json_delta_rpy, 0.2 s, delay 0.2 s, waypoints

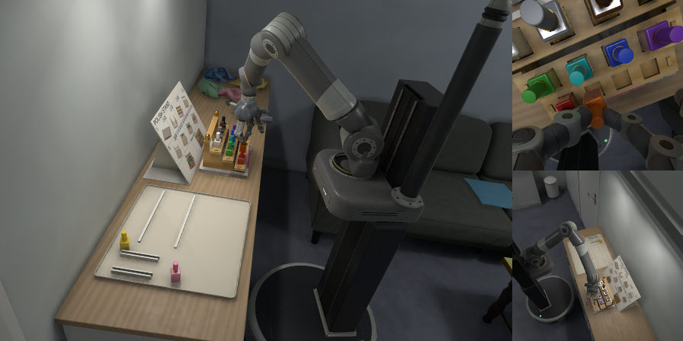R 365 -415 923, -3 -3 -100, -58 -81 4, 9, tips 0 -18 175, 30 95 176, 0 14 178, -30 104 173. Base. Camera 558 920 1687, -16 -81 -57, -99 10 13

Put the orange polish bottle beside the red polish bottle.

{"arm": {"position": {"x": -0.8, "y": -0.1, "z": -17.3}, "rotation": {"roll": -0.6, "pitch": -0.2, "yaw": -0.2}, "grip": 0.00, "thumb": {"thumb_x": 0.0, "thumb_y": 12.8, "thumb_z": -5.6}, "index": {"index_x": 0.0, "index_y": -0.4, "index_z": 0.2}, "middle": {"middle_x": 0.0, "middle_y": -20.3, "middle_z": -9.8}, "ring": {"ring_x": 0.0, "ring_y": 4.1, "ring_z": -2.9}}, "base": {"forward": -0.3, "left": 0.0, "turn_left": 0.0}}
